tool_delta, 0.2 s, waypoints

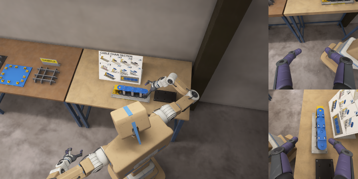R 70 1662 947, -64 76 13, 19 -1 98, 90, tips 0 -53 146, 0 53 147. L -470 1705 441, 13 72 68, 98 0 -19, 68, tips 0 43 146, 0 -42 147. Base. Camera 1895, -1 87 50, 100 1 0

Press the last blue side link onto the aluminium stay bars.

done
